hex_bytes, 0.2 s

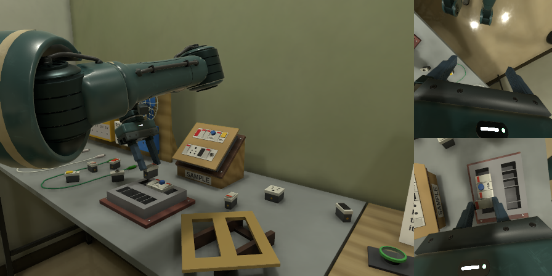R -161 242 735, 38 88 -29, -61 0 -79, 41. L -587 88 616, 0 100 0, -100 0 -1, 110. Base. Camera 1116, 0 22 97, 100 0 0

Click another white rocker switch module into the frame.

80B8348357E77FB851B70800800800800800800000800800800
